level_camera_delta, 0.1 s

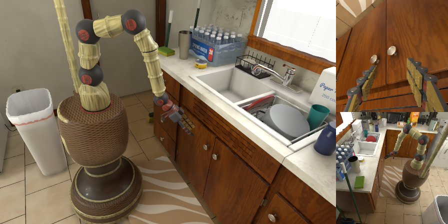R 165 826 996, 66 75 -6, 9 0 100, 61. Camera 1528, 2 57 82, 100 -3 0

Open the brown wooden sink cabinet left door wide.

R500508500
